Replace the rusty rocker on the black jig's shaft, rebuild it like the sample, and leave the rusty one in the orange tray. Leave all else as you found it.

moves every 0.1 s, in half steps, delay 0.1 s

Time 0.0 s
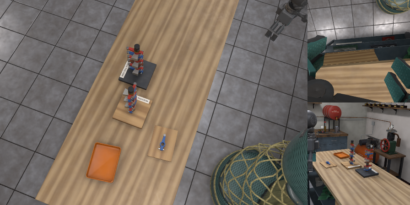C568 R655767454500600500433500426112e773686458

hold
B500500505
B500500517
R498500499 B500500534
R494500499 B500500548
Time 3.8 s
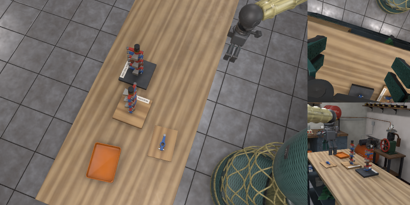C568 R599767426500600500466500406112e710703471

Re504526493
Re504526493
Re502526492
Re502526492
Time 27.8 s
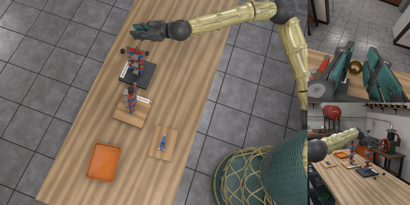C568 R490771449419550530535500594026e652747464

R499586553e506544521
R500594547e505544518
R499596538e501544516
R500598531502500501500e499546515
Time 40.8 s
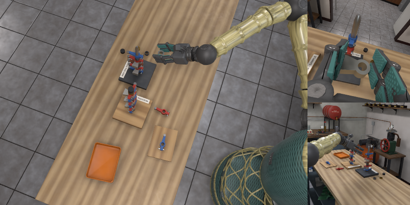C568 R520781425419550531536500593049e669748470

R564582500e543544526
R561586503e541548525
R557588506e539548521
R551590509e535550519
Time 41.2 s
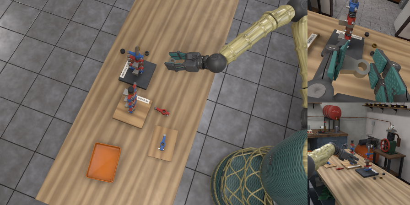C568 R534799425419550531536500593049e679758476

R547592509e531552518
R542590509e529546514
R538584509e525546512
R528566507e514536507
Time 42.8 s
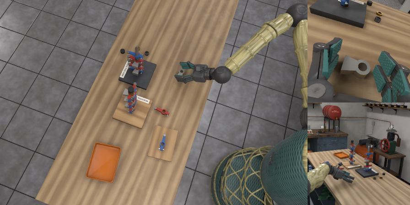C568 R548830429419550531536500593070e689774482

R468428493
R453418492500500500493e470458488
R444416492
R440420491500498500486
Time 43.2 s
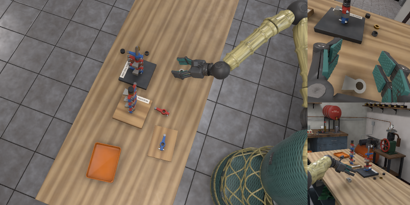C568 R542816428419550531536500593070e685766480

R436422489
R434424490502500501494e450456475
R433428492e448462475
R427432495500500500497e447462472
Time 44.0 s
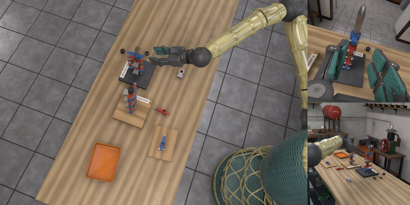C568 R511785425419550531536500593046e662747468

R421504517e443502476
R438516517e454510484
R460518514
R478514509
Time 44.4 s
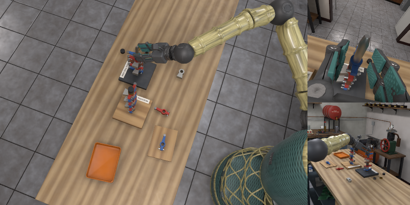C568 R493784428419551531536500593046e649746462

hold
R500502500
hold
hold
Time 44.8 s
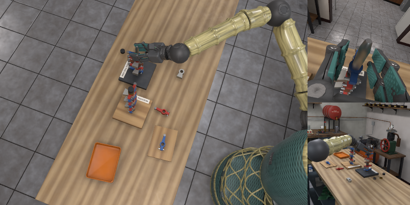C568 R490786430419550531536500593047e647747461

hold
R501500498502500501460
R501500498502500501460
R501500498500500500460
R500498500500500500471
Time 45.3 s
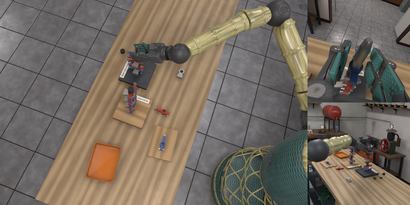C568 R490786430419550531536500593028e647747461

R500496500
R500482500
R501464498
R501442498500500500500e506480492
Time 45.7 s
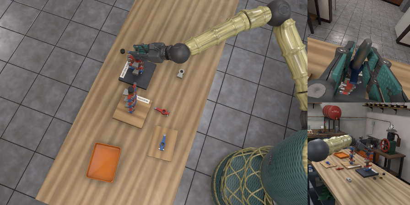C568 R490785430419550531535500594026e647747461

R500426500e505476489
R500414500e506470487
R502412496e506468487
R510428489e508472488
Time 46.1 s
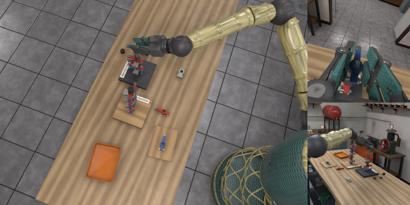C568 R491770430419550530535500594026e649741459

R519450478e512478493
R537488460e519488503
R553522446e524496510
R560548440e524504514
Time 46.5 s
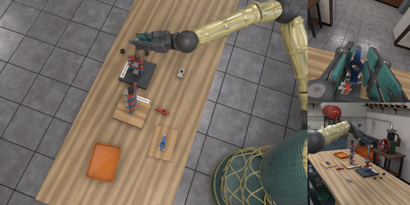C568 R495760425419550531535500594026e652736458

R559562442e518510513
R556570445e512514512
R553576446e505516512
R549580450e499520511
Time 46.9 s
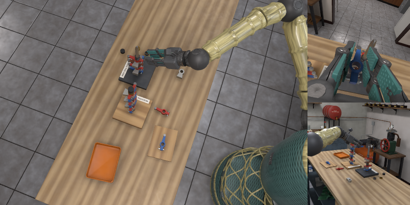C568 R508772412419549531535500593026e656738461

R545584453e494522508
R544588455e490524506
R543588457e486526506
R540588459498502499500e479528506
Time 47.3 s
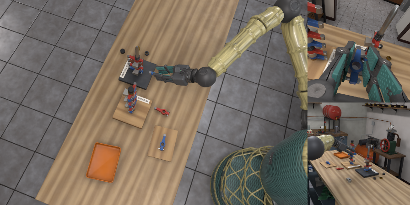C568 R519791402419550531536500593026e655743463

R536590462e476528504
R535594464e472532502
R532592467e469536500
R526590475e469540500
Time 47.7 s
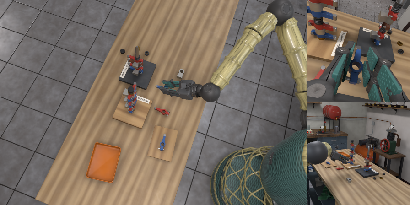C568 R528811394419550531536500593026e650750464

R518582482e472538502
R510562489e478530500
R504538495e487520500
R501518498
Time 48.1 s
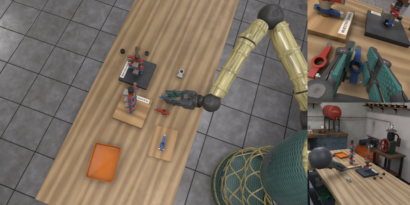C568 R532828390419550532537500593026e644758464

hold
hold
hold
hold
R500498500500500500521
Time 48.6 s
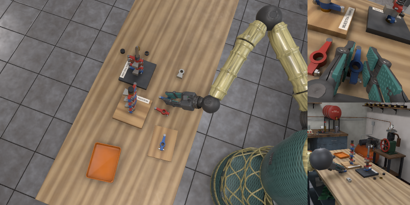C568 R532831390419550531536500593026e643759464

hold
hold
hold
R500498500
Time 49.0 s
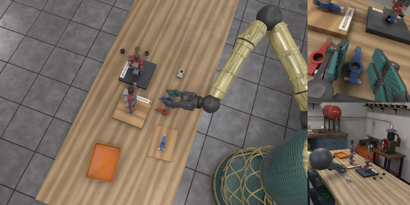C568 R532830390419550531536500593047e643759464

R492486507
R481470520
R467452535e522482504
R457440548e528482507
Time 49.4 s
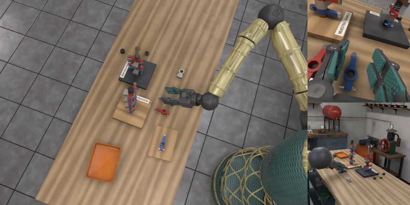C568 R529826393419550531536500593047e645757464

R451438554e525480503
R448436557502500501497e521480502
R446436556502498501500e518480500
R448436557e514480498
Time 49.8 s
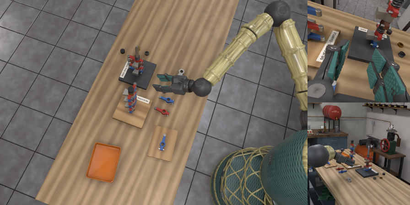C568 R517812405419550532536500593044e650753465

R448438557e508482497
R446440556e503484495
R443442557e497486492
R443446557e492488489
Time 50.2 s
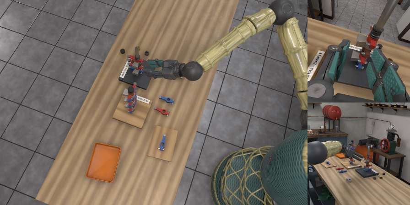C568 R505799418419550531536500593044e652749464

R444458551e486490489
R449472542e480496490
R459492529e479502492
R471508515e481506493
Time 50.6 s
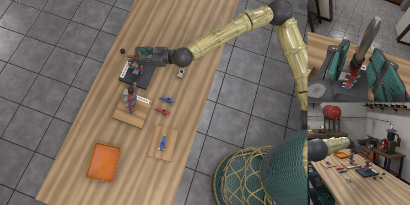C568 R493790428419550531536500593044e649746462

R485510504e488506497
hold
hold
hold
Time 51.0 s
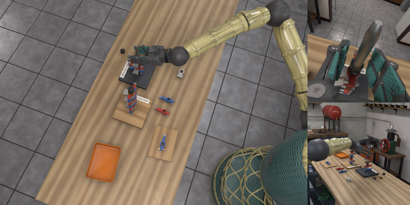C568 R490792430419550531536500593044e646747461

R500502500500500500460
R500500500500500500460
R500498500500500500460
R501498498
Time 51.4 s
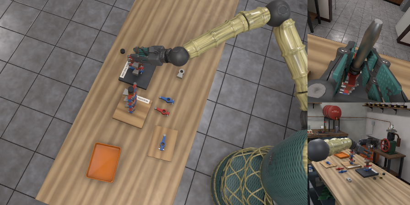C568 R490792430419550531536500593023e646747461

R501496498
R501478498
R501454498
R499424497e509472491
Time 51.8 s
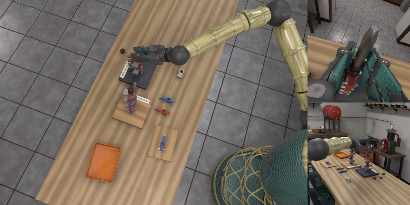C568 R490789430419550531535500593023e647746461

R499404497e509468487
R501396498e511460483
R502398496e511462483
R510420494e512470490
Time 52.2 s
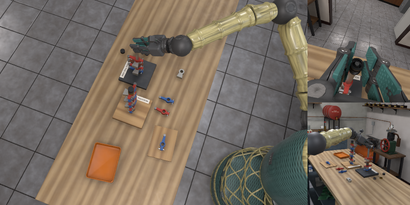C568 R491768429419550530535500594023e649739458

R522454491e519482498
R541500484e530498512
R558540477e538510523
R563566475e539520530
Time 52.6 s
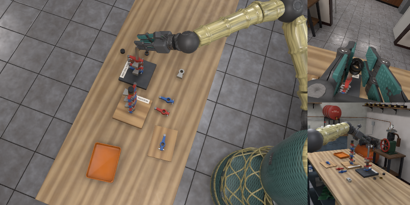C568 R497762427419550531535500593023e653735458

R563580475e534528530
R561590476e529532527
R556594476e523536527
R551596478e517536524
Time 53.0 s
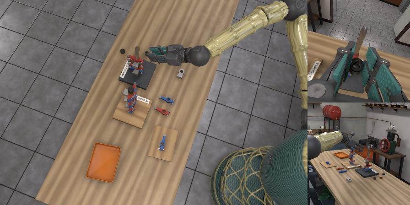C568 R511780422419549531536500593023e661740464

R547596481e514538522
R545598480e507542521
R545598482e506544521
R542600483e503542517
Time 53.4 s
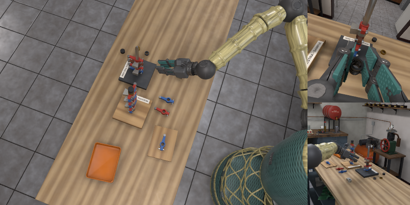C568 R522802418419550531536500593023e664749469

R541598484e499544515
R537592484e497542514
R532584484e493538510
R520564490e494530508
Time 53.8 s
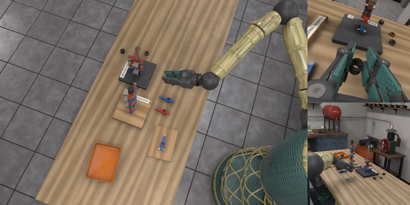C568 R531823414419550531536500593023e664759473

R509540495e494520504
R504520497
R501506498
hold
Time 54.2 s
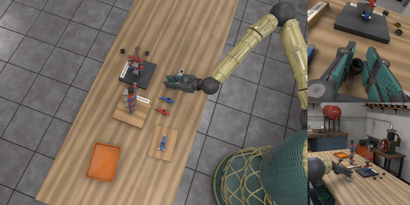C568 R533831414419550531536500593023e663764474

hold
R500500500500500500521
hold
hold
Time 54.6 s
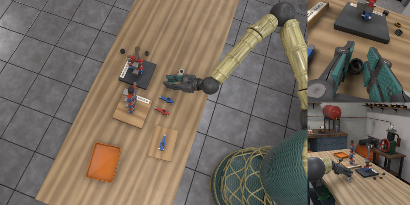C568 R533831414419550531536500593037e663764474

hold
R498496499
R496480500
R490460502
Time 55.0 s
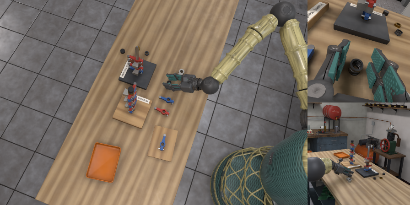C568 R532830414419550531536500593044e663764474

R473440509e502470492
R456426517e496468489
R440424522e487466485
R434428526500500500503e480468481
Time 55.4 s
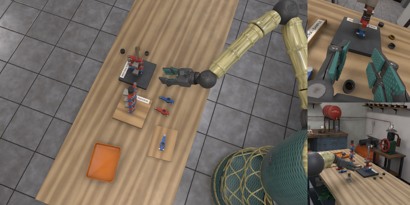C568 R525816417419550531536500593044e663758472

R430436526e475468479
R427438527e469470476
R423442529e467474477
R423446529e463478475
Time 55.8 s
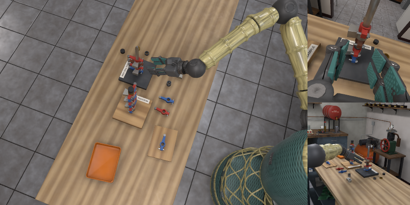C568 R509802423419550531536500593047e658750467

R426460528e460486476
R434476526e461494479
R450494520e467504486
R467508513
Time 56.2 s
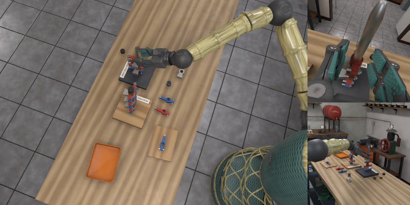C568 R493795429419550531536500593047e649747462

R486512506
hold
hold
R501498498
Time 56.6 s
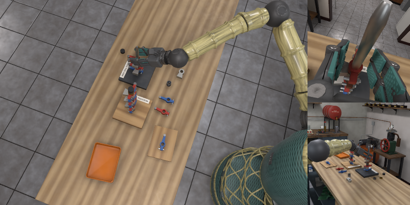C568 R490796430419550531536500593047e646748461

R498500499500500500460
R500500500500500500460
R501500498500500500460
R501498498500500500473
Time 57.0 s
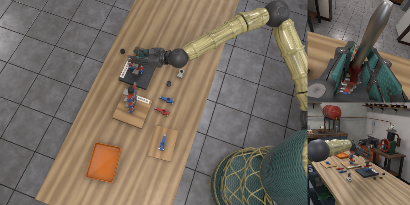C568 R490796430419550531535500594026e646748461

R500496500
R500482500
R501462498
R501438498e509472491
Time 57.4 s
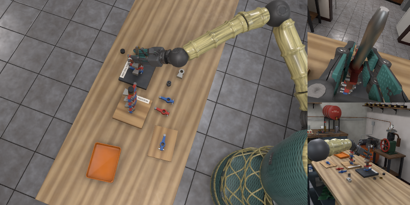C568 R490794430419550530535501594026e646747461

R501422498e510470489
R501412498e511466487
R501408498e509466487
R498410499e509468487
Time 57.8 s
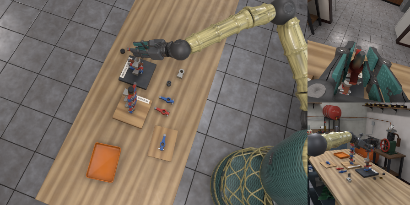C568 R490777430419550531535500594026e648741458

R503420499e508472488
R520440501e521480499
R541464502e537488511
R564492505e555502525
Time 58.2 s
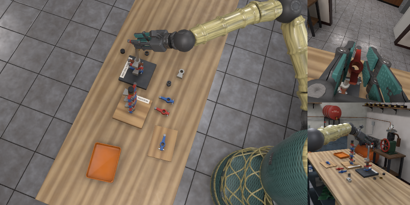C568 R493762430419550531535500594025e651734457

R581520504e566514534
R578552505e561528539
R565578503e549536537
R555594502e538540532
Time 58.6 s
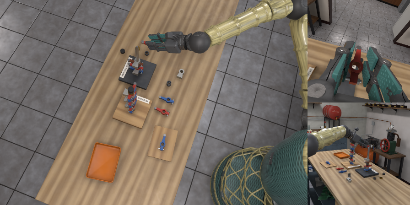C568 R510768431419550531535500594025e664737464

R547600503e528546529
R541600502e521546526
R538602501500502500500e515544523
R534602499e512546521
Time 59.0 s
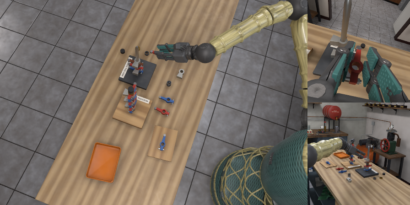C568 R520790432419550531536500593026e672747470

R533602501e512548521
R533602501e512552521
R533600501e509548518
R530594502501500498500e506544514
